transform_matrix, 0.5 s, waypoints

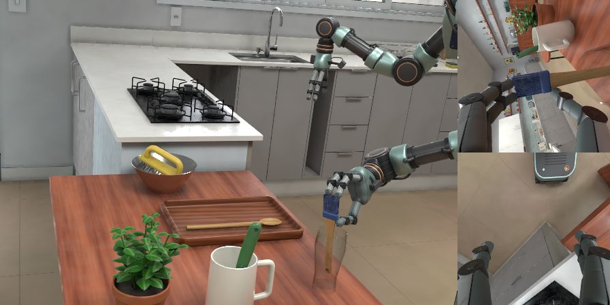R 545 -237 293, 0 0 -100, 0 100 0, 126, tips 0 -75 146, 12 74 147, -12 74 147. L 223 589 226, 17 97 -19, -29 -13 -95, 56, tips 0 36 146, 12 -40 147, -12 -34 147. Camera -42 1776 721, 39 -86 -31, -89 -44 9
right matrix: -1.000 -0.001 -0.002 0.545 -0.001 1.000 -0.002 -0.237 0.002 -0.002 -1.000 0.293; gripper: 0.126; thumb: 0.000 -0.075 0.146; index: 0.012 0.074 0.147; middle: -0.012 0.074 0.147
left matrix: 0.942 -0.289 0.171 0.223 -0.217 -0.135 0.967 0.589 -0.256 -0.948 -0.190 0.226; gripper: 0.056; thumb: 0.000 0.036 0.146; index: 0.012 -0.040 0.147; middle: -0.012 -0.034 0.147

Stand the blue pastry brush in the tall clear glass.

right matrix: -1.000 -0.001 -0.001 0.544 -0.001 1.000 -0.001 -0.237 0.001 -0.001 -1.000 0.293
left matrix: 0.942 -0.288 0.174 0.222 -0.221 -0.140 0.965 0.588 -0.253 -0.947 -0.195 0.206; gripper: 0.041; thumb: 0.000 0.028 0.144; index: 0.012 -0.033 0.146; middle: -0.012 -0.027 0.146
